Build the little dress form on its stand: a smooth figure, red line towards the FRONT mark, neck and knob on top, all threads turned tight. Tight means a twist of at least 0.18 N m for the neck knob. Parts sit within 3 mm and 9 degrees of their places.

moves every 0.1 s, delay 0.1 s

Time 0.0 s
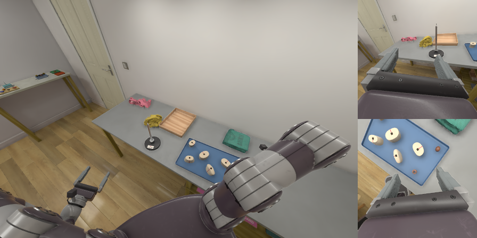C544 R600672326484590540596505528094e576561287 L393665320513508599592535485094e377594264 E482543

hold
B503503495
B512510482
R499499500 B524519464
L496502503 B535527449
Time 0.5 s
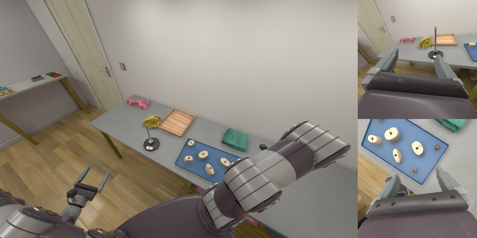C544 R599672327483590541596505528094e574561289 L392664320513507599592536485094e376594263 E482543

B542532439
B545533436
B544532437
R503501500 B538529445
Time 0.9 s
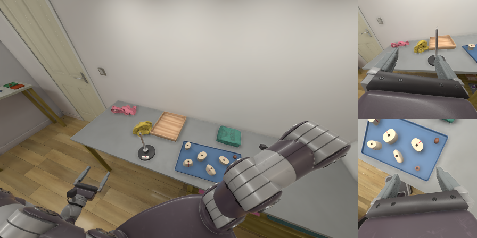C544 R600671326484590540596505528094e579561288 L393665320513508599593535485094e380594260 E482543

B528522457
B517513474
hold
hold
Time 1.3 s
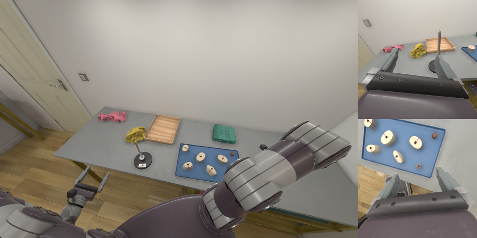C544 R601672325484590540596504528094e578561286 L394665319513508599593535485094e379593262 E482543

hold
hold
hold
hold
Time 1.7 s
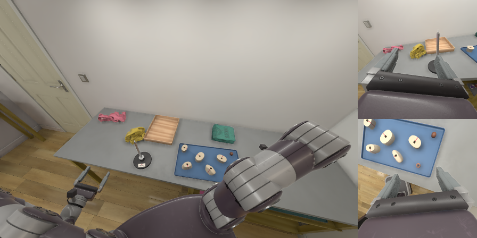C544 R599672326483590541596505528094e575561288 L392665320513507599592535485094e376593264 E482543

hold
hold
hold
R497502502498502499500
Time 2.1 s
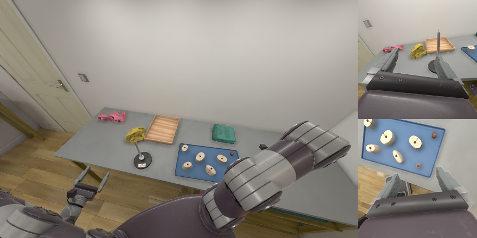C544 R600672326484590540596505528094e576561287 L393665320513508599592535485094e377594264 E482543

R492506505496505498500
R485510509493509497500
R479514512491513497496
R476516514490515496500
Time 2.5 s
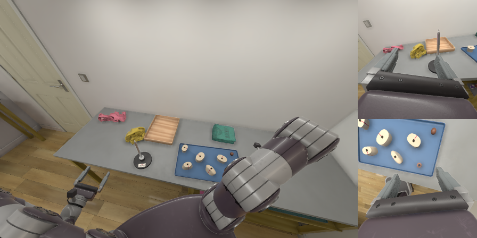C544 R595675329490593534598503518094e573561291 L393665320513508599592535485094e377593264 E482543

R476517514491515496495
R477516513492514497500
R480514512494513497500
R485509508496509498500
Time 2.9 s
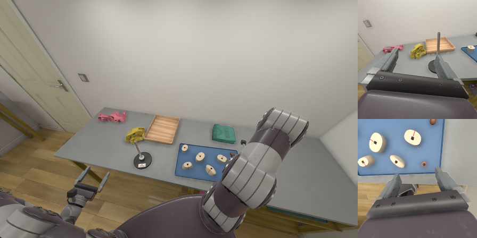C544 R585683335502597522600499496089e567562301 L393665320513508599592535485094e377593264 E482543

R490505505498506499500
R491505505499506499500
R488508508499508498497
R482512512499512497500
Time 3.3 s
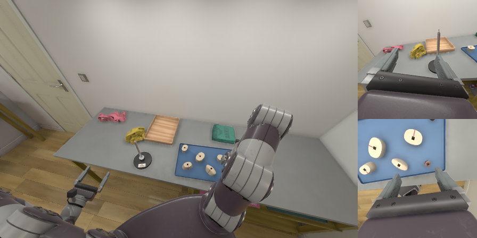C544 R580686338507598518599496485086e564564308 L393665320513508599592535485094e377593264 E482543

R478515515500514496500
R479513514501513496500
R484509510501510497500
R490506507502506498500
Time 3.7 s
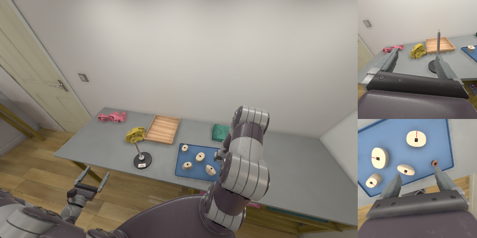C544 R571692344515598516594491466086e556569314 L393665320513508599592535485094e377593263 E482543

R493505506502505499497
R489507508503507498500
R483511512505510496500
R478513516507512494500
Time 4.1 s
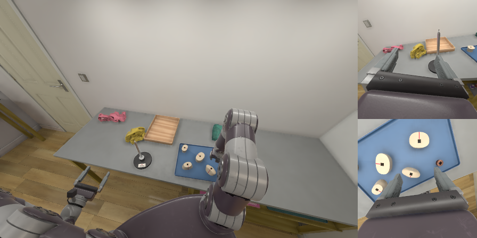C544 R566695348521596517589489456083e550573316 L393665320513508599592535485094e377593264 E482543

R478513516508512494500
R484510511507509496500
R490506507505506497497
R492504507505505498500
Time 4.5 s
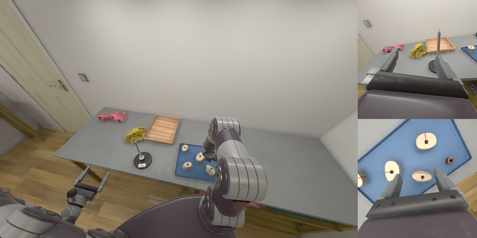C544 R559700353530593522581487443083e540582316 L393665320513508599593535485094e378593263 E482543

R491506508506505497500
R486509512509507495500
R481511515512509493500
R479512516514509492500
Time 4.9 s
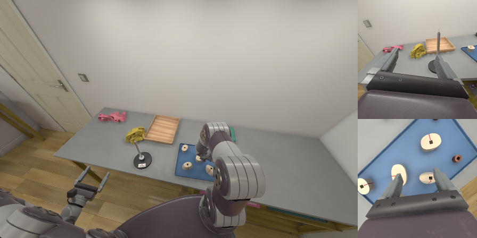C544 R553704358540587528573489433080e534588316 L393665320513508599592535485094e377593264 E482543

R480512516514508492497e473528505 Le499500500
R482511515515508492500
R483510515515508492500
R486507511512506494500
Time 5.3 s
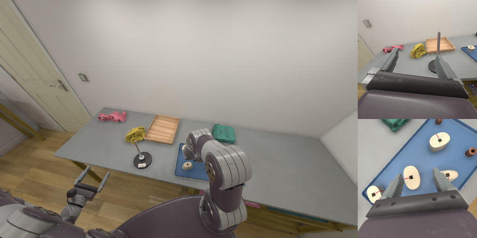C544 R545709365554574539562495422077e523600318 L393665320513508599593535485094e377593263 E482543

R491505507508504496500
R496502503504502498500
hold
hold
